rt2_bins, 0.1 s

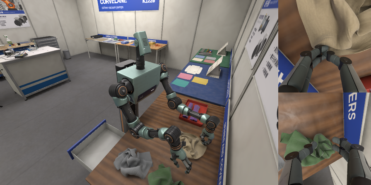R 573 -217 958, 40 1 -91, 91 1 40, 40, tips 0 -29 146, 12 28 147, -12 28 146. L 601 155 824, 0 0 -100, -96 29 0, 0, tips 0 1 144, 12 2 146, -12 3 145. Base. Camera 647 -645 1716, -58 61 -55, 73 68 -2

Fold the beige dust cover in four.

0 128 128 128 128 128 128 175 128 128 128 128 128 128 128 128 128 127 128 133 128 128 128 255 128 128 128 128 128 128 128 128 128 128 128 128
